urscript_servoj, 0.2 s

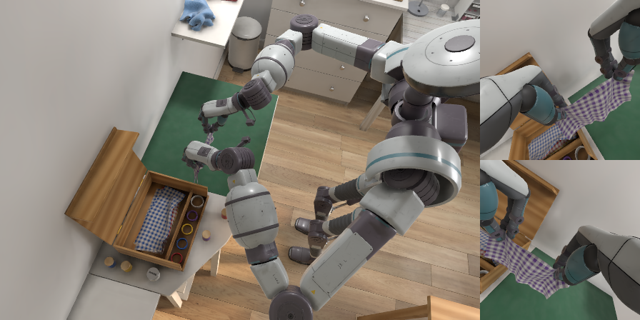R joints 87 33 -79 118 30 -79 75, 678 54 267, 18 10 -98, 97 17 20, 0, tips 21 47 154, 30 63 155, 6 61 155. L joints 59 57 -45 125 36 -71 52, 670 209 268, 19 -8 -98, -97 10 -20, 0, tips 21 -47 154, 30 -64 155, 5 -60 154. Torso joints 521. Base. Camera 440 741 1328, 7 -49 -87, -95 -29 9
servoj([1.5187, 0.5708, -1.3836, 2.0577, 0.5222, -1.3817, 1.3131]) # right
rq_move(255) # right
set_thumb([0.021, 0.047, 0.154]) # right
set_index([0.030, 0.063, 0.155]) # right
set_middle([0.006, 0.061, 0.155]) # right
servoj([1.0282, 0.9895, -0.7870, 2.1883, 0.6256, -1.2368, 0.9138]) # left
rq_move(255) # left
set_thumb([0.021, -0.047, 0.154]) # left
set_index([0.030, -0.064, 0.155]) # left
set_middle([0.005, -0.060, 0.154]) # left
set_torso([0.521])
set_base([0.000, 0.000, 0.0000])

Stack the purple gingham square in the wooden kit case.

servoj([1.5326, 0.5059, -1.3994, 2.0268, 0.5099, -1.4080, 1.3382]) # right
rq_move(254) # right
set_thumb([0.022, 0.060, 0.150]) # right
set_index([0.029, 0.054, 0.152]) # right
set_middle([0.006, 0.058, 0.153]) # right
servoj([1.0070, 1.0555, -0.7614, 2.1777, 0.6711, -1.1741, 0.8868]) # left
set_thumb([0.022, -0.059, 0.150]) # left
set_index([0.029, -0.053, 0.151]) # left
set_middle([0.006, -0.057, 0.153]) # left
